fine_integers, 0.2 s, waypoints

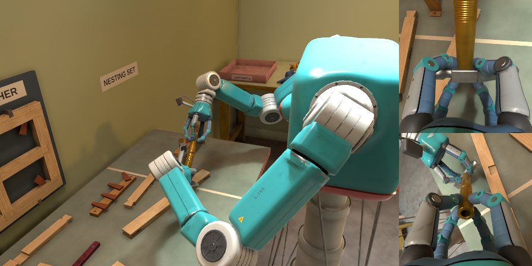R 441 -6 986, -1 71 -71, -1 -71 -71, 16, tips 0 -14 122, 15 0 122, 0 15 122, -14 0 122. L 441 98 884, 11 -70 -71, -70 -56 45, 27, tips 0 21 122, 22 0 122, 0 -20 121, -21 0 121. Base. Camera 70 853 1482, 34 -83 -45, -93 -36 -4
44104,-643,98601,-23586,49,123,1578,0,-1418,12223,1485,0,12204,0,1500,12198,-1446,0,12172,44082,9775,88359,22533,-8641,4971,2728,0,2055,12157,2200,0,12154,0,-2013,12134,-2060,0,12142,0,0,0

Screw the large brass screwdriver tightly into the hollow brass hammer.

44087,-691,98597,-23608,-454,-87,245,0,-1320,12124,1338,0,12106,0,1352,12099,-1299,0,12075,44048,9787,88461,22494,-8657,5008,1246,100,-745,10352,-1799,600,8655,600,1087,9984,1340,700,9542,-1,0,0
